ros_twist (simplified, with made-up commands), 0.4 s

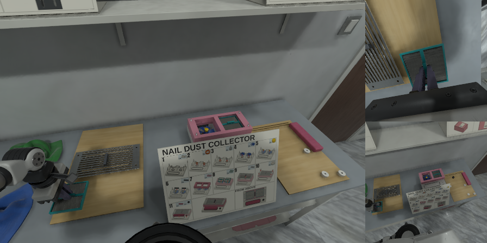R 568 335 81, 0 -1 -100, -100 6 0, 7. Base. Camera 250 -17 673, 70 -15 -70, -21 -98 0

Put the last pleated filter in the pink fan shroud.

twist: {linear: {x: 0.109, y: -0.194, z: 0.037}, angular: {x: 0.00, y: -0.01, z: 0.03}}
gripper: {position: 0.000}
cmd_vel: {linear: {x: 0.000, y: 0.000}, angular: {z: 0.000}}
